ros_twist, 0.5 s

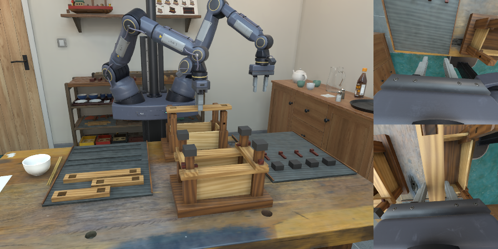R 405 173 240, 0 0 -100, -100 0 0, 43. L 296 504 282, 0 0 -100, 0 -100 0, 40. Base. Camera 1521 -78 562, -93 16 -34, 17 98 0

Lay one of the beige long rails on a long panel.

right_twist: {linear: {x: -0.001, y: 0.001, z: -0.029}, angular: {x: 0.00, y: 0.00, z: 0.00}}
right_gripper: {position: 0.033}
left_twist: {linear: {x: 0.000, y: 0.000, z: 0.000}, angular: {x: 0.00, y: 0.00, z: 0.00}}
left_gripper: {position: 0.040}
cmd_vel: {linear: {x: 0.000, y: 0.000}, angular: {z: 0.000}}
